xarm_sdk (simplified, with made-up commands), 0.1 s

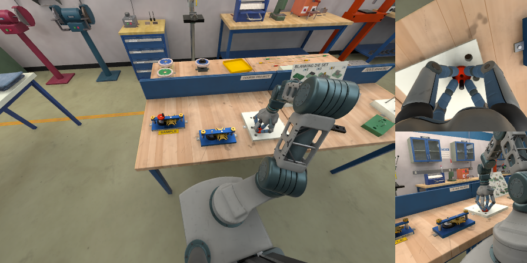R 398 -355 42, 0 0 -100, 97 26 0, 26, tips 0 -20 155, 22 0 155, 0 25 155, -23 0 155. Base. Camera 11 145 683, 58 -15 -80, -25 -97 0
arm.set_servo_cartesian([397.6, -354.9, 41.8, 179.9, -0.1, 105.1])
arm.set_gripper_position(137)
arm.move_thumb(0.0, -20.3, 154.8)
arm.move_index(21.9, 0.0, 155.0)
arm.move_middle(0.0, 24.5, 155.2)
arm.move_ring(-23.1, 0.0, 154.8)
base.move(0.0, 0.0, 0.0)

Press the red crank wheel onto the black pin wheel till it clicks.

arm.set_servo_cartesian([397.1, -354.9, 44.7, 180.0, -0.2, 105.1])
arm.set_gripper_position(57)
arm.move_thumb(0.0, -12.8, 151.3)
arm.move_index(7.4, 0.0, 148.5)
arm.move_middle(0.0, 10.0, 148.7)
arm.move_ring(-9.6, 0.0, 148.3)
